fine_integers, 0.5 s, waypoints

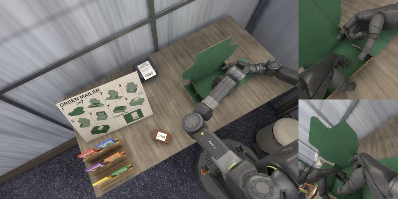R 492 -125 74, -10 99 -10, 100 10 -1, 61, tips 18 -6 124, 15 97 126, 6 43 74, -10 41 66, -21 39 60. L 436 -55 31, -38 4 -92, -91 13 39, 61, tips 15 -9 124, 21 -85 125, 4 -85 125, -13 -86 122, -28 -87 109. Base. Camera 178 430 1008, 39 -8 -92, -44 -89 -11
49201,-12490,7406,-12156,-13224,-10795,6139,1757,-606,12365,1542,9732,12569,628,4335,7443,-977,4070,6639,-2132,3891,5987,43556,-5477,3093,18690,-21421,-4182,6094,1503,-872,12450,2088,-8468,12493,416,-8465,12538,-1267,-8572,12172,-2773,-8733,10943,0,0,0

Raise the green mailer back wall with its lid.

48934,-12381,6501,-12089,-13284,-10892,6017,-64,-510,12081,1413,9599,12637,615,4370,7371,-984,4069,6575,-2116,3894,5998,43517,-5358,2498,18646,-21286,-4476,6752,1436,-838,12459,2147,-9754,12453,419,-8476,12551,-1270,-8556,12171,-2767,-8771,10962,5,11,0
